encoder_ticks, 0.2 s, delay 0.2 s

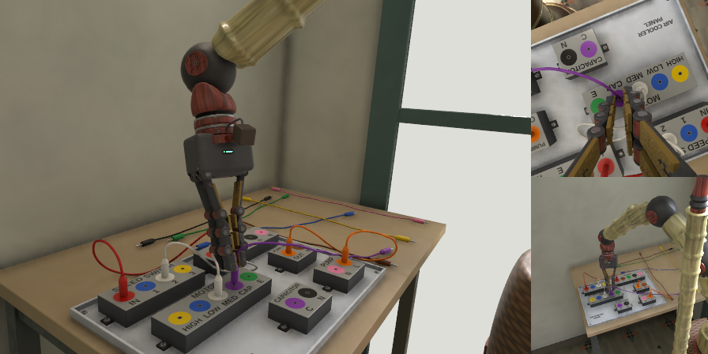R joints -33 28 22 81 15 63 36, 488 371 76, -31 7 -95, 21 98 0, 10. Torso joints 140. Camera 107 737 316, 65 -73 -22, -74 -67 6
1674,2364,2295,2972,2213,2764,2463,10,140

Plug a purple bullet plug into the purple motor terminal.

1673,2364,2298,2974,2214,2760,2463,0,140
